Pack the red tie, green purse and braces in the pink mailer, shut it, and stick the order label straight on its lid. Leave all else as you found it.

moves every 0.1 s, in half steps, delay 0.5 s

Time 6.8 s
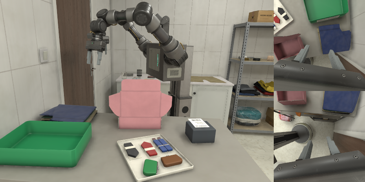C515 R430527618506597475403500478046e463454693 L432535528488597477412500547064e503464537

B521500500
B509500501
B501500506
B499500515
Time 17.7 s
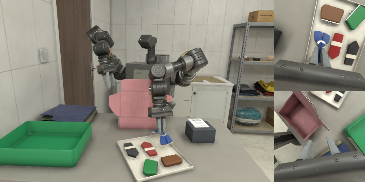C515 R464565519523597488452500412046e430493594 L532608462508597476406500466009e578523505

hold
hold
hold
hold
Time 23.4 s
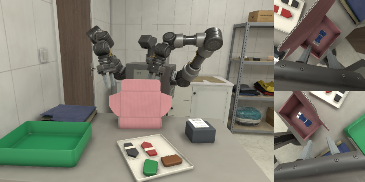C515 R464565519523597488452500412046e430493594 L523560525472596491445491583053e607495530

L509524400503460493500e456498490
L500542401500458493500
L493562401498456494500
L488578401498454494504
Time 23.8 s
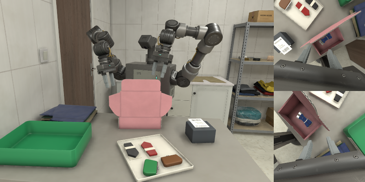C515 R464565519522597487452500412046e430493594 L531547511480597488424492564053e606490537

L482590402498452494500
L475596407495452494500
L471600415494454495500
L468602422495458496504
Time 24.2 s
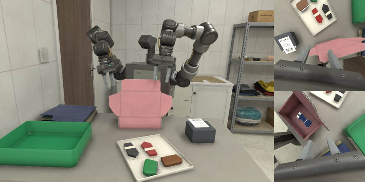C515 R464565519523597488452500412046e430493594 L532554491488598485408494539056e596491532

L469606426493460497500
L467610430493462497500
L466614436493464497500e419578467
L467610445493470497500
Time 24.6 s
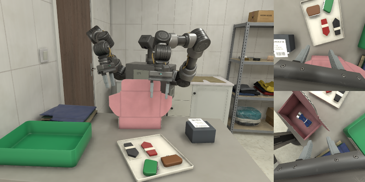C515 R464565519522597488452500412046e430493594 L527573472497598481400498506060e581502520

L475596461493478497500
L485580479494486499500
L496548491
L500518497498498501500
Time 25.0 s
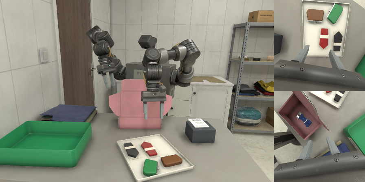C515 R464565519522597488452500412046e430493594 L520595458505597478402500478064e565517511

hold
hold
L498520501
L500542500
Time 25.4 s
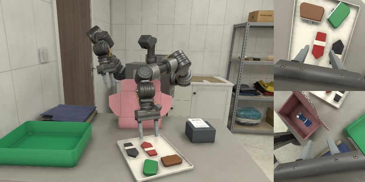C515 R464565519523597488452500412046e430493594 L516611452508597476406500467064e557529507

L502552499
L500548497e501538484
L498536501e501532487
L500524503e500518493
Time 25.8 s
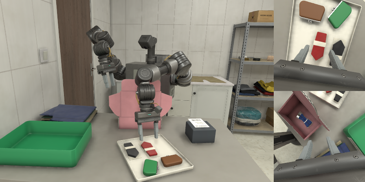C515 R464565519523597487452500412046e430493594 L516612452508597475406499467064e557530507

Le500506497
hold
L500500500
L500500500500500500460
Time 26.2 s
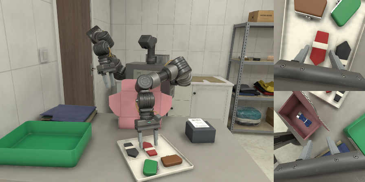C515 R464565519523597488452500412046e430493594 L516622452508597476406500467064e558537504

L500500500500500500460
L500500500500500500460
L500500500500500500460
L500500500500500500490
L500500500500500500490
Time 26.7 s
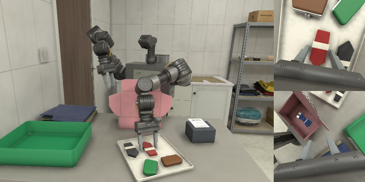C515 R464565519523597488452500412046e430493594 L516624452508597475406500467064e558537504

L500500500500500500490
L500500500500500500490
L500500500500500500490
L500500500500500500493
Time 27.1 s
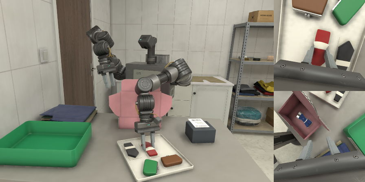C515 R464565519523597488452500412046e430493594 L516624452508597476406500467025e558538504

L500500500500500500493
hold
hold
hold
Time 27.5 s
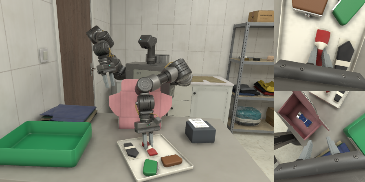C515 R464565519523597488452500412046e430493594 L516624452508597476406500467014e558538504

hold
hold
hold
hold
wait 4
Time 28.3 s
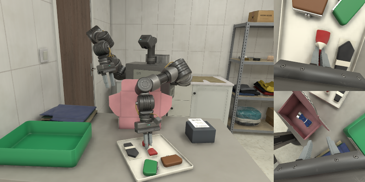C515 R464565519523597488452500412046e430493594 L516624452508597476406500467006e558538504

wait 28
L500494500
L500470500
L500444500
L498430501
L500430503
L500454500
hold
hold
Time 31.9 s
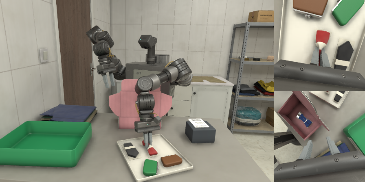C515 R464565519523597488452500412046e430493594 L516620452508597476406500467006e558534505

hold
hold
hold
hold
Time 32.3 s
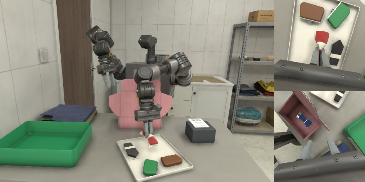C515 R464565519523597487452500412046e430493594 L516608452508597476406500467006e558529507

hold
hold
hold
hold
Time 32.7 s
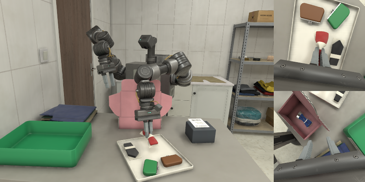C515 R464565519523597488452500412046e430493594 L516609452508597476406500467006e557529507

hold
hold
hold
hold
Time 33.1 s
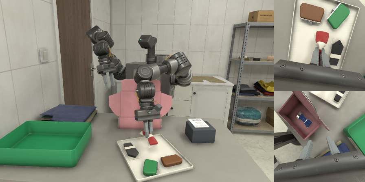C515 R464565519523597488452500412046e430493594 L516609452508597476406500467006e557529507

hold
L514482517502508499500
L532462534503516500500
L550438553504528502500
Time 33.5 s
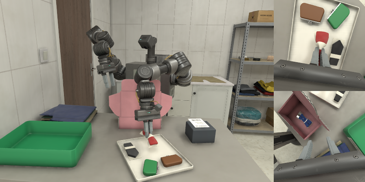C515 R464565519523597488452500412046e430493594 L516609452508597476406500467006e557529507

L561426564507538503500
L565422569507546503500
L564422572507552503500e618440534
L562422576507556503500e615446540
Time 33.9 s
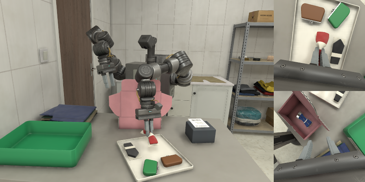C515 R464565519523597488452500412046e430493594 L519605455507597476404500472006e563525507

L563420578505558504500e614456546
L563422578505560506500e612466550
L562424579505564506500
L558424584500564507500
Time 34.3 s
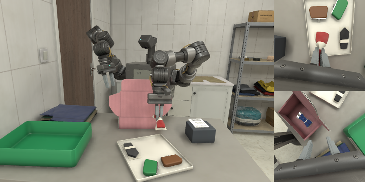C515 R464565519523597488452500412046e430493594 L532590469498598479400498503006e587512512

L554426589499564508500
L545434591496562508500
L538442591496558508500
L521458594496552508500e563504543
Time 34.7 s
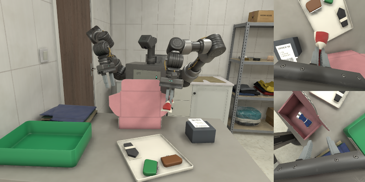C515 R464565519523597488452500412046e430493594 L545573485486598484411494545006e611505522

L499478592494548509500e548508532
L474508583493546507500e527514507
L451534569494544509500e504524478
L436554551494542509500e483528456
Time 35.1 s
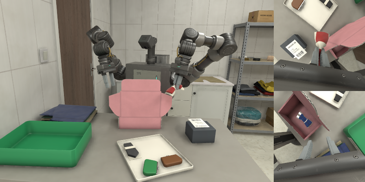C515 R464565519523597488452500412046e430493594 L555559504474596490440492579006e631504533

L428566537493540510500
L422576529493536510500
L415586526491530509500
L413590523495518506500
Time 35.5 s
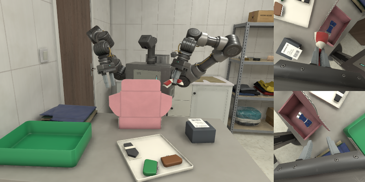C515 R464565519522597487452500412046e430493594 L550560521466594494469494595006e637507535

L414594520500508503500e394508441
L415596519
L421598517
L428602517
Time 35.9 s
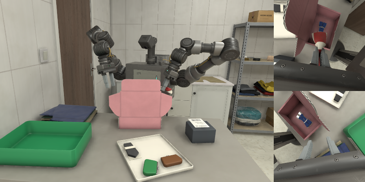C515 R464565519522597488452500412046e430493594 L535576528459591498495500600006e627511524

L439604514e391554455
L463598510e420558464
L485586506
L497562502
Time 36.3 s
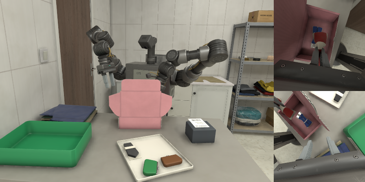C515 R464565519522597488452500412046e430493594 L518596532458591499498500600006e603514512

L500540500500500500534
L500518500
hold
hold
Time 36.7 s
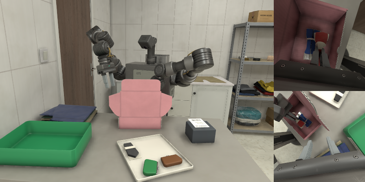C515 R464565519523597488452500412046e430493594 L509615534458591500498500600006e585526504

hold
hold
hold
hold
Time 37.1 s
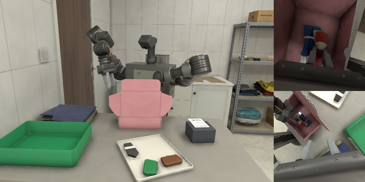C515 R464565519523597488452500412046e430493594 L509621534458591500498500600034e584531502

L499472498
L500440497500498500500
L506408495500492500500e536422536
L517390493499486498500e548410549
L531382485499480496500e565414556
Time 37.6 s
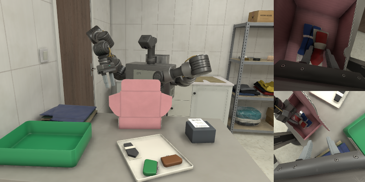C515 R464565519523597488452500412046e430493594 L509621534458591500498500600040e584531502

L544384478499478496500e579428559
L556390472499474496500e586442559
L565396468499472496500e591456558
L575406461499470496500e591470555
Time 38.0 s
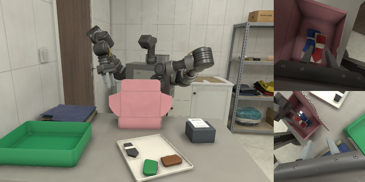C515 R464565519523597488452500412046e430493594 L511603532458591497493500600040e591516509

L584418452498470497504e589484552
L585438434499468498500e581500540
L582458416499466498508
L568486397496466498500
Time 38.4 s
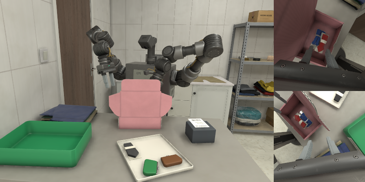C515 R464565519523597488452500412046e430493594 L522580527462592489475501597040e608504521

L550510385496466498504
L527530377494464499500
L509542373493462500504e472520464
L493548377493464500500e455516461
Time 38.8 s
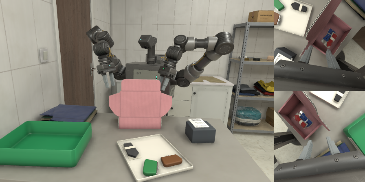C515 R464565519523597487452500412046e430493594 L539566514466592480454502589048e625503530

L482550380494464502503e443520455
L471552381492466503500e435524451
L465554382491466504504e428526451
L460554386491468504500e422530453
